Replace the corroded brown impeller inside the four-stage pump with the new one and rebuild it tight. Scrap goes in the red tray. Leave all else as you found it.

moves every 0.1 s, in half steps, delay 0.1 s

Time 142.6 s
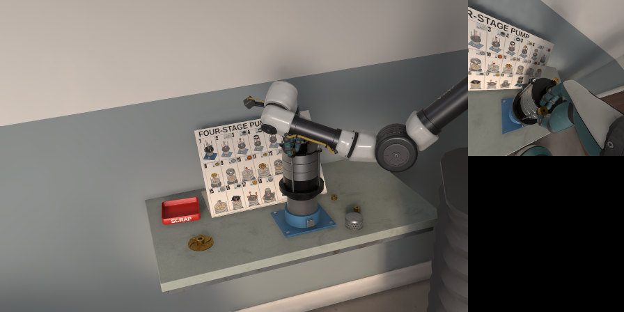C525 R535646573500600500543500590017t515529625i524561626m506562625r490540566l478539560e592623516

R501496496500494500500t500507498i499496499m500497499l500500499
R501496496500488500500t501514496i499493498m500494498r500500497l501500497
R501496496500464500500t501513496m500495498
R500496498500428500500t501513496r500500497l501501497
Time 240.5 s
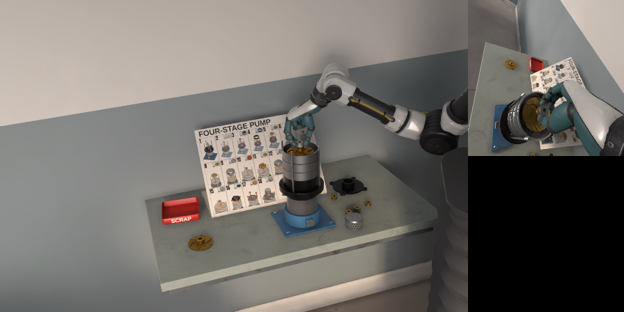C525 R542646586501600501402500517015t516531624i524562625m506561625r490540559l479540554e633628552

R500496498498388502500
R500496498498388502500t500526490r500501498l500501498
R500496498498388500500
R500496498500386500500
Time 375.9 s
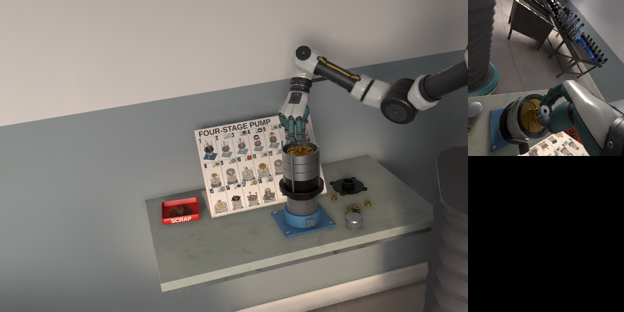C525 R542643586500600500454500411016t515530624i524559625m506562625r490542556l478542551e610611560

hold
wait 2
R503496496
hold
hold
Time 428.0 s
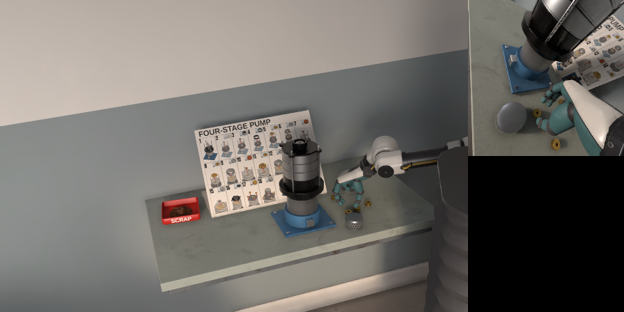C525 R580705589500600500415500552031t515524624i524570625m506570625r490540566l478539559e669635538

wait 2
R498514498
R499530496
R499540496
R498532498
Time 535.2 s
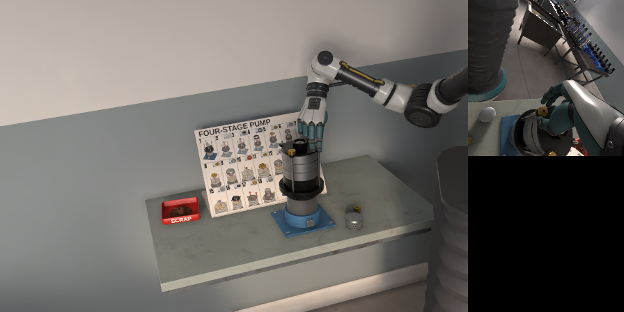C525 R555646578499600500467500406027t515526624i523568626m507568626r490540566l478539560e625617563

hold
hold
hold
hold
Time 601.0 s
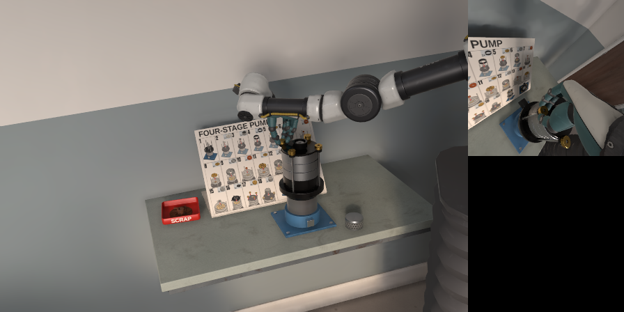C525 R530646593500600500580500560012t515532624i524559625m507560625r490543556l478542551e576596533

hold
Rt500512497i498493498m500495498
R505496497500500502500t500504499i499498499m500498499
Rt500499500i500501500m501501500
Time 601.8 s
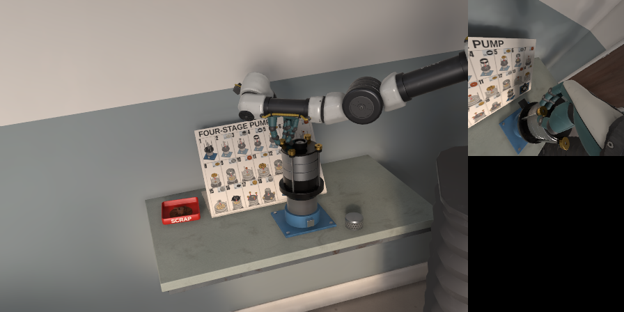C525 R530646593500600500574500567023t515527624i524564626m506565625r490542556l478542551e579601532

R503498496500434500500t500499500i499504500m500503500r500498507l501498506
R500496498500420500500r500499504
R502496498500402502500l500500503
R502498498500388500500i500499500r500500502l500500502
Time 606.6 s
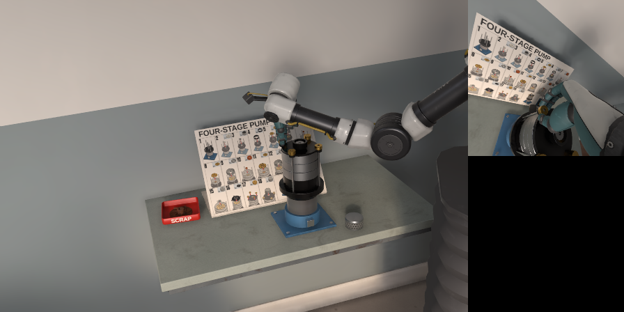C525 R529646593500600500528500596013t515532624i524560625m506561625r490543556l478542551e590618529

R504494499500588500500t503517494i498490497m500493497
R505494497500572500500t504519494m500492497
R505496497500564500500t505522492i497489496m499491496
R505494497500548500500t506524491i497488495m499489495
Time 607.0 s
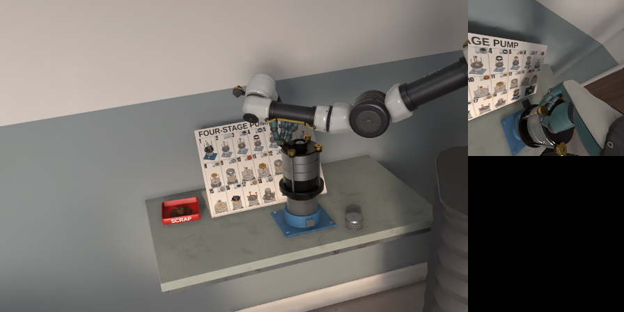C525 R529646593500600500572500569012t513533624i524559625m506560625r490543556l478542551e579602532

R505494497500526500500
Rt506523491m500490495
Rt506522492i497489496m500491496
Rt507521492i497490496
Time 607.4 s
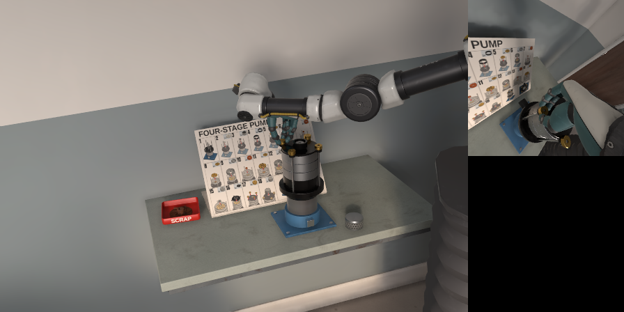C525 R529646593501600500580499560011t513533624i524558625m506560625r490543556l478542551e576596533

Rt505515495i498492497m500494497
Rt502505499i499497499m500498499
Rt500499500i500501500m500501500
Rt500497500i500503500m500503500
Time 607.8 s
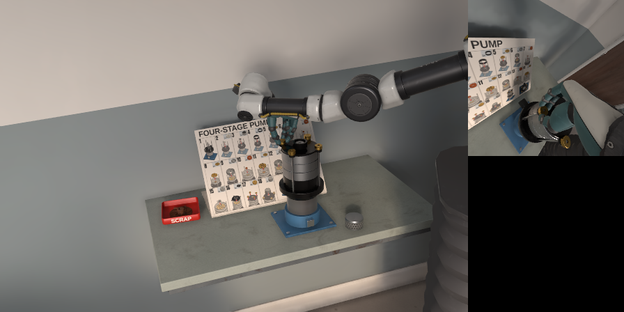C525 R529646593501600500580499560014t513531624i524559625m506561625r490543556l478542551e576596533

Rt500496500i500505500m500505500
Rt501493500i500510500m500509500r500500503l500499504
R503498496t501493500i499510500m500507501r500499504l500499503
Rt501496500i499506500r500498507l501498506
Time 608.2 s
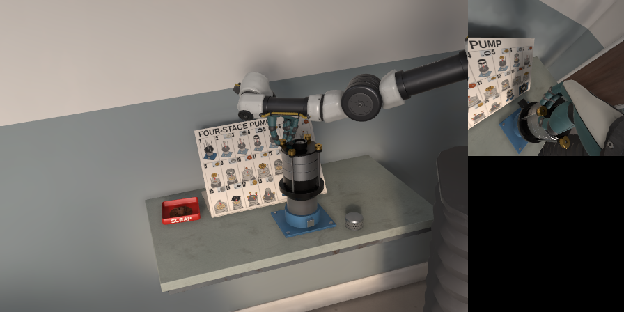C525 R530646593500600500580500560029t514524624i524569625m506569625r490542558l478541553e576596533

Rt501499500r500499504l500499503
Ri500499500r500501504
Rr500500502l500500502
Rr500500502
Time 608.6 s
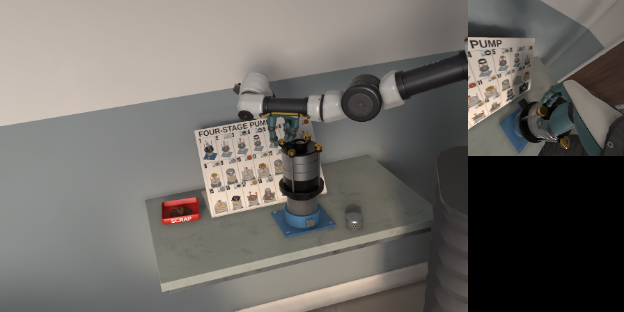C525 R530646593500600500580500560031t515523624i524570625m506570626r490541564l478540557e576596533

R503492496
R503480496500496500500r500499501l501500502
R505468497500488500500r500499501
R508466500500470500500
R514472501500452500500r500500501
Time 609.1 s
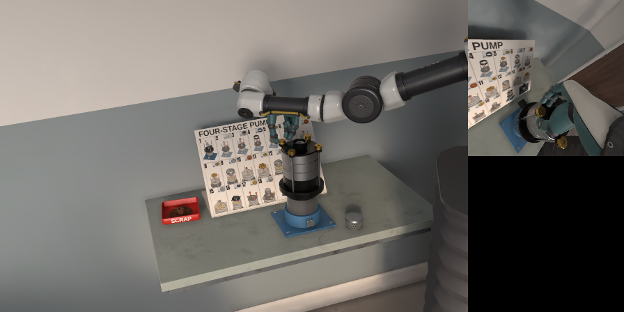C525 R530643593500600500577500564031t515523624i524570625m506570626r490540565l479539559e579601532

R518482501500436500500
R520486502502424500500
R522490502502416500500
R522492502500410500500
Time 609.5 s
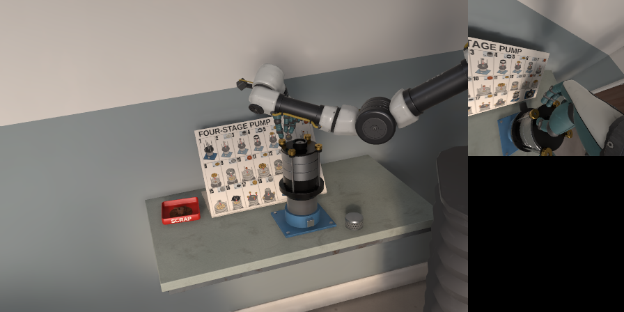C525 R533640594500600500541500591031t515523624i524570625m506570626r490541566l479539560e590618531

R522492502500410500500
R520492502500410500500
R520492502500410500500
R520492502500412500500
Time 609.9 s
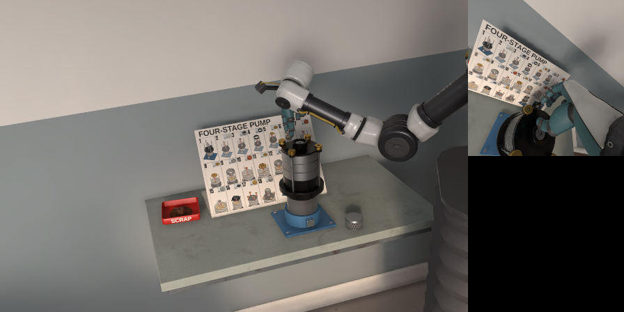C525 R537639595500600500482500598031t515523624i524570625m506570626r490541566l479539560e605628536

R522492502500410500500
R522492502500412500500
R522492502500410500500
R522492502500410500500
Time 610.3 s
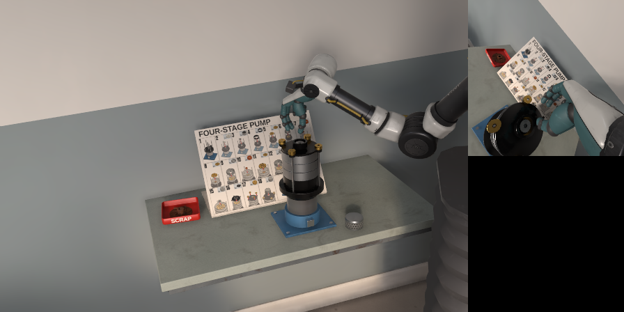C525 R541638596501600501429500571031t515523624i524570625m506570626r490541566l479539560e623628549

R522492502498410502500
R520492502498412502500
R520492504498412500500
R520492504498412500500
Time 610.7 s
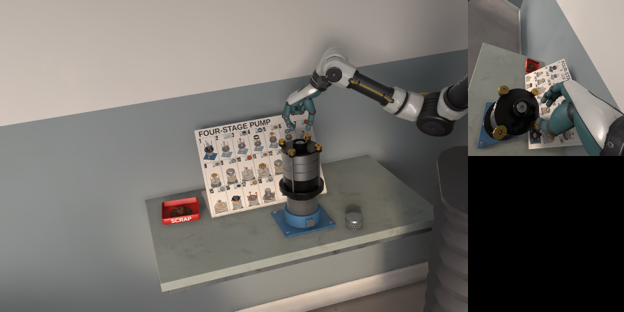C525 R545637597500600501402500518031t515523624i524570625m506570626r490541566l479539560e636618564

R519492506498412500500
R519494506498414502500
R520498504498418502500
R514502501500436502500
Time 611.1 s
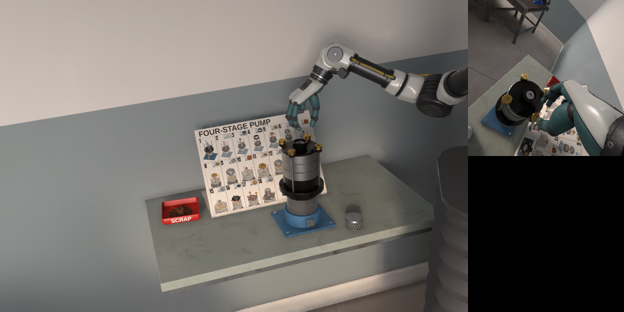C525 R549637598500600500409500460031t515523624i524570625m506570626r490541566l479539560e633610570

R508506500500456500500
hold
R505498497
R503496496500500500500
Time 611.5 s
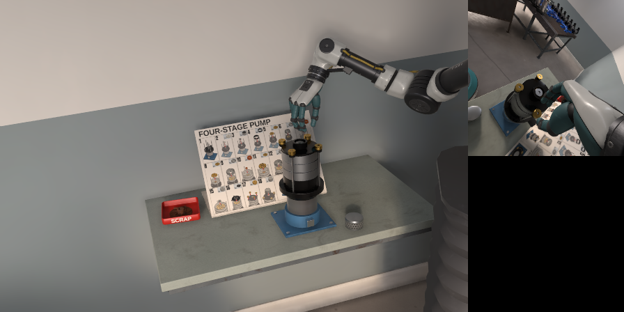C525 R550638598500600500422500437031t515523624i524570625m506570626r490541566l479539560e628609570

hold
hold
hold
hold
hold
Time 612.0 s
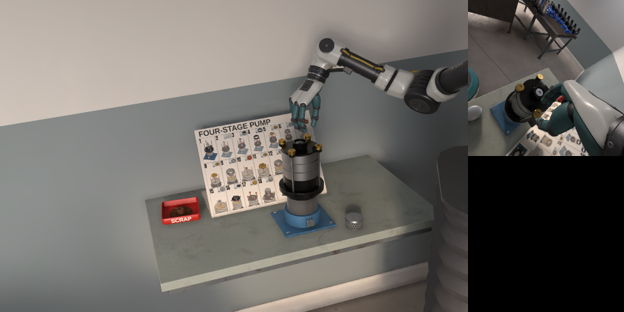C525 R550638598500600500422500437031t515523624i524570625m506570626r490541566l479539560e628609570

R500498500
hold
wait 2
R501514496
R501530496
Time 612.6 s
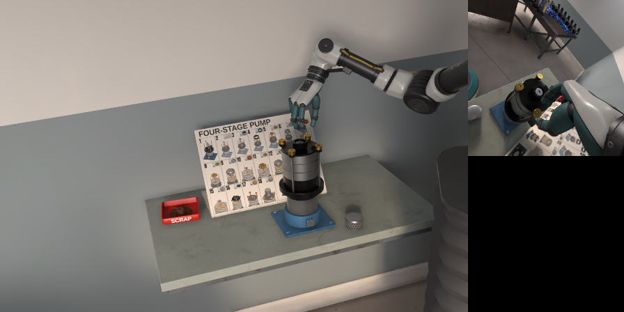C525 R550639599500600500422500437031t515523624i524570625m506570626r490541566l479539560e628609569

R501538496
R500530498502500500500
R500518498
hold
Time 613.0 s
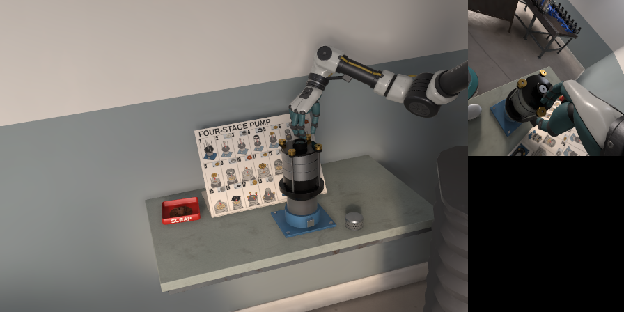C525 R550646599500600500422500437031t515523624i524570625m506570626r490541566l479539560e628612568

R503498496
Ri500501500
hold
hold
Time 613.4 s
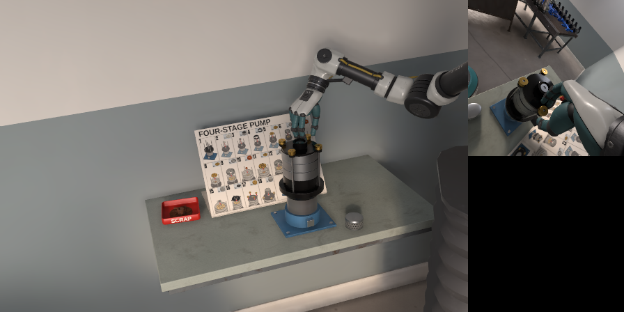C525 R550646599500600500422500437031t515523624i523569625m506570626r490541566l479539560e628612568

Rt500511500i500491500m500494499
R501496496500498500500
Rt500507500i500496500m500495500
R500496498500502500500t500499500i500497500m500496500
R500496498500510500500m500496500
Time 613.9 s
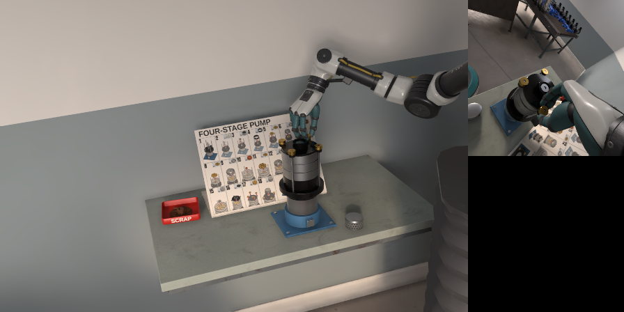C525 R550646599500600500423500437018t515531625i524562625m506564625r490541566l479539560e628612568

R500496498500522500500t501508498i500497499m500497499
R502496498502550500500t503527490i498489496m500490495r500500497l500500498
R502496498502580500500t504534485i497485494m499487493
R503496496502598500500t503527489i498488495m499491495r500500497l501500497
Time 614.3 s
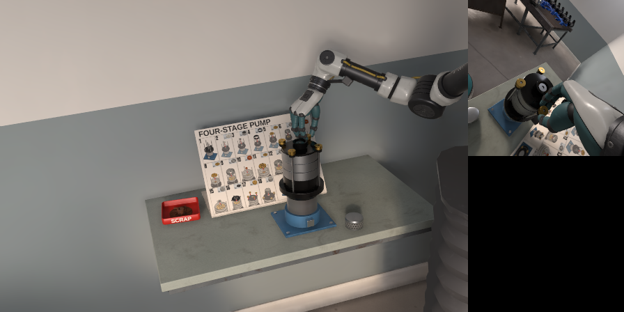C525 R550646599501600500410501456012t515533624i524561625m506560624r490541565l478539559e637614568

R501496496500602500500t503527488i498486494m500490495r500500497
R498496498500604502500t504525489l501501498
R496496497500608502500t505524490i497487495r500500497l501500498
R498494498500608500500t506526489i496487495m499488495r500500497l500500498
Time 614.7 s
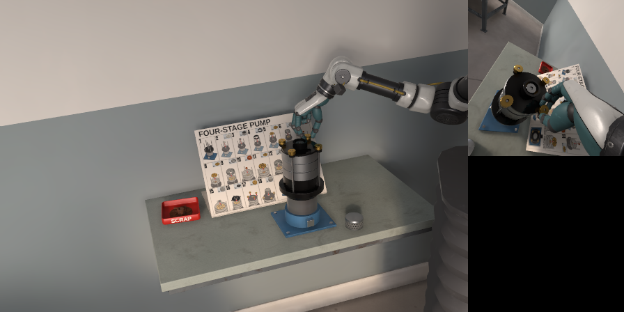C525 R550647599500600500403500523011t513534623i525560624m507561624r490540561l479540556e644622562

R498494498500610500500t507529487i496486495m499487494l500500498
R498496500500610498500t508530486i497484494m499486493r500501497l500500498
R500496500502610498500t509529487i497485494m499486494l500501498
R500494500500610498500t511528488m499487494r500501498l500501498
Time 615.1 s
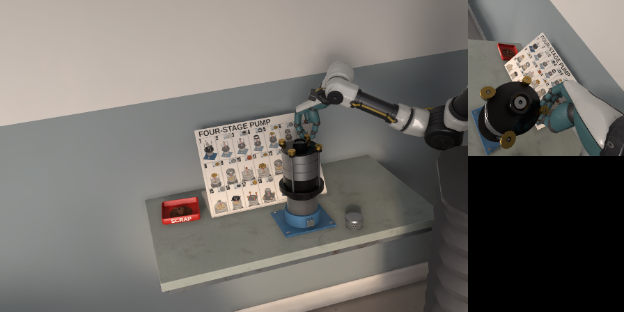C525 R550646598499600499442500582011t509534623i524559625m507561624r490541558l479540553e628632545

R502494500500610498500t512527489i497488495m499488494r500501498
R502496500500610498500t513525490i498488496m499488495l500501499
R502494498502606498500t514524490i498489496m498489495r500501499l500501499
R503494496502576498500t514524491i498490496r499502499
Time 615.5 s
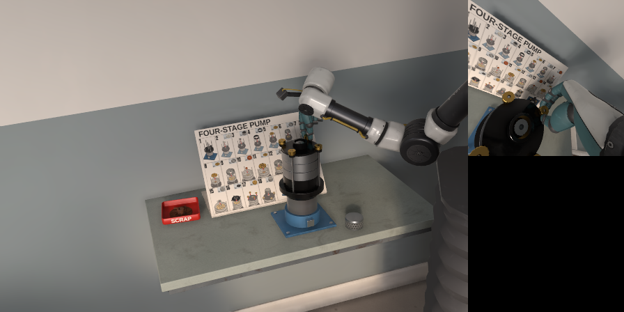C525 R550647599499600500512500599011t508534623i524559624m507561624r490542556l478541551e609630536

R500494498500536498500t515522492i498491497m499492497
Rt516521492m500494497
R502494498500502500500i497490496
Rt516520493
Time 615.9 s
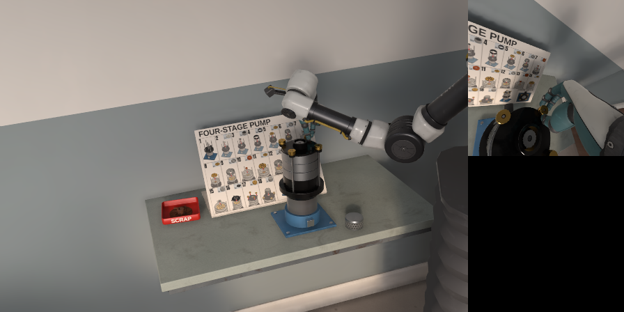C525 R550646598500600500536500593011t510534623i524560625m505560624r489543556l478542551e605627535

Rt510520493
Rt505512496i499493498m500495498
Rt500502500i500499500m500499500
Rt499499500i500502500m500502500
R502496498500496500500t499497500i500504500m500504500
R502498498500478500500t500494499i500506500m500506500r500499501l500499501
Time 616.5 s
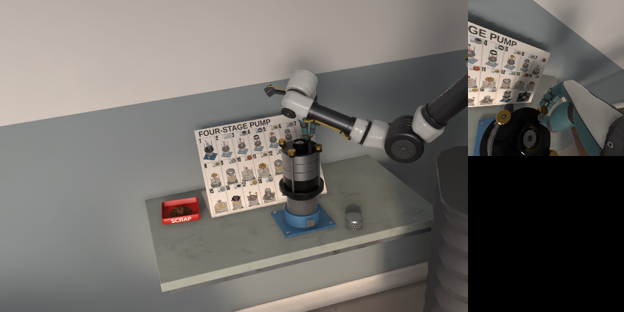C525 R550646599500600500536500593015t515531624i524562625m505562624r489543556l478542551e605627535

R502498498500444500500t500494500i500506500m500506501r500499502l500500503
R502496498500414500500i500504500m501503501r500498506l500499504
R503496496500400500500t500498501r500499504l501498506
R501496496500398500500r500498506
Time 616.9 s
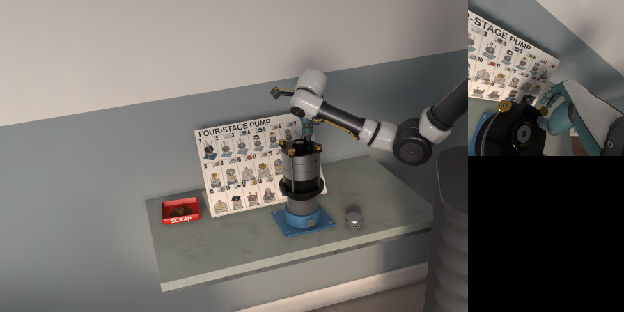C525 R550646599500600500496500600027t515525624i524568625m506568625r490542559l478541554e617632539

R501496496500400500500t500501500r500499505l501499502
R498496498500398500500l501500502
R500496498500398502500
R501496496498400502500r500500501
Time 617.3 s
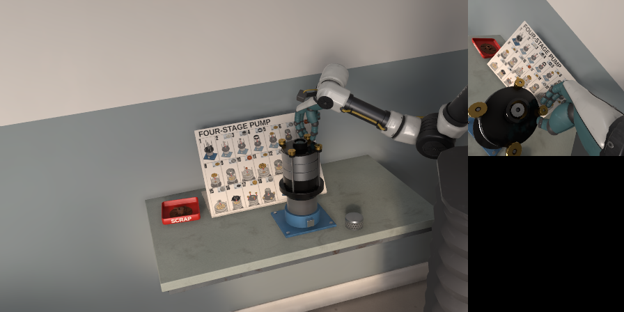C525 R550646599501600501434500575027t515526624i524568625m506568625r490540565l479539558e635630552

R501496496498400502500l500500501
R499494496500414502500
R500496498500448502500
hold
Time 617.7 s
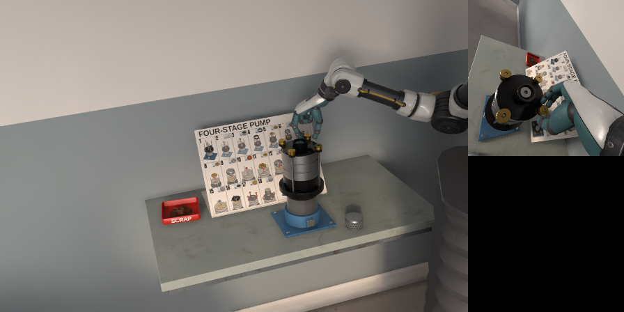C525 R550646599500600501403500523027t515526624i524568625m506568625r490540566l478539559e644620564

hold
R498496498
hold
Rt500503500i500497500m500497500
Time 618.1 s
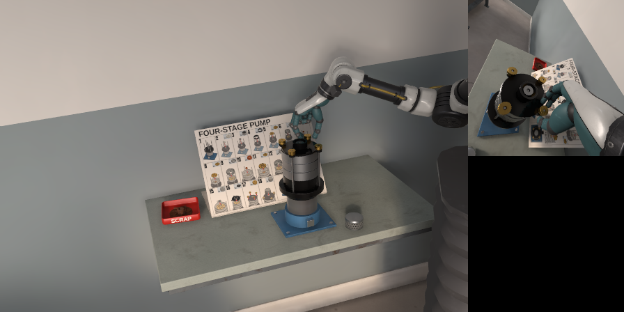C525 R550646599500600500402500520027t515526624i524568625m506568625r490540566l478539559e644619564

R500498498500498500500t500505500i500496500m500495500
hold
Rt500504500i500496500m500495500
R500496498500502500500t500504500i500496500m500496500
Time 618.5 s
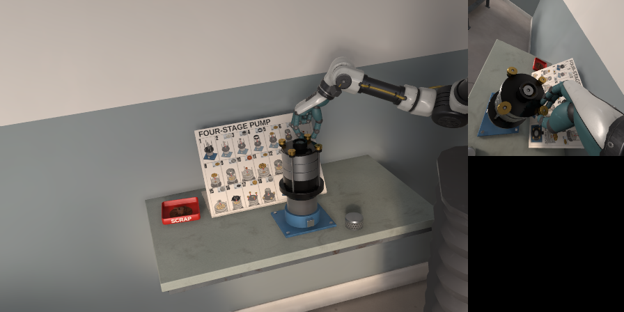C525 R550646599500600500402500519019t515530624i524564625m506563625r490540566l478539559e645619564

R500496498500508500500t500499500i500496500m500499500
R501496496500516500500t501511497i499496499m500495498
R501496496500542500500t503526490i498490496m499488494r500500497l501500498
R501498496500572500500t503530488i497489495m499486493
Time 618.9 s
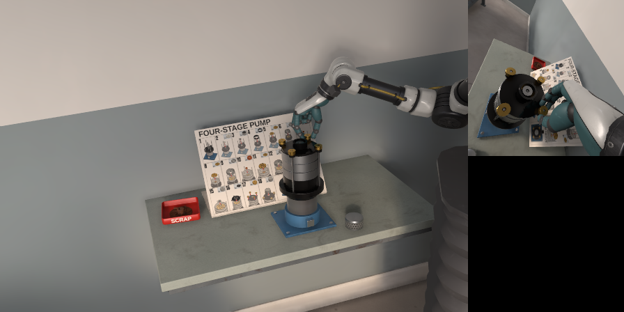C525 R550646599500600500403500526014t515532624i524561625m506562625r490540566l478539559e644621562

R498496498500594500500i498488495l501501497
R498496500502600500500t506529487i497488495m499486493r500500497l501500498
R500496500502600498500t510531486i497487495m499484492l501500498
R502496500500602498500t513530486r500500497l500500498
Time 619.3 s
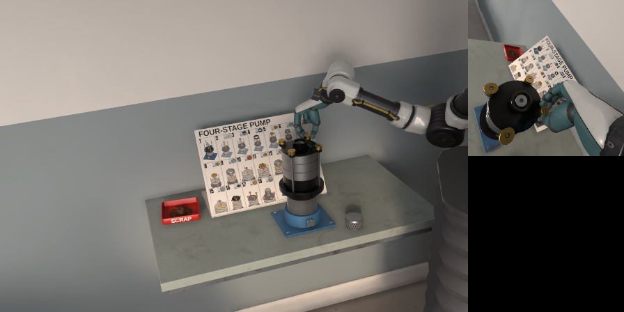C525 R550646598499600500435500576010t508535623i524559624m505561625r490540562l479540556e631632548

R500494498500600498500t514527488m501488494r500500497l500500498
R500494498500600498500t516525490i498489496m501490496l500500498
R500494498502600498500t517523491i498490496m501491496r500501497l500501498
R500494498502598498500t518520492i498491497m500491496l500501498
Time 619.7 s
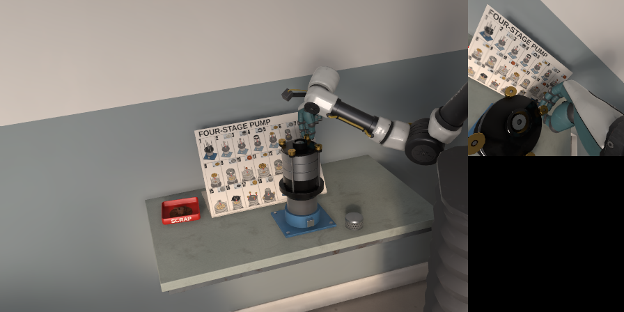C525 R551647599500600500498500600007t506537622i524560624m506558624r490540559l479540554e613631537

R494494497502568500500t510518494i498490497m500493498l500501498
R492494498500534500500t509513496i498491498m500497500r500501499
Rt509510498i498492498m500499500l500501499
Rt510505500i498494499m500500501r500501499
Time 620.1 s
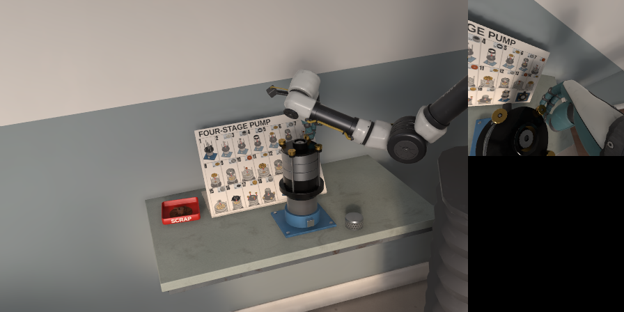C525 R551646598500600500537500593002t506540621i524561625m506553623r490541557l478541551e605628535

Rt510502501i499495499m500502501r500501499
Rt510501500i499497499m500503501
Rt509489502i500507500m500513502r500499502l500499501
Rt508473503i501520501m500526503r500499506l500499504
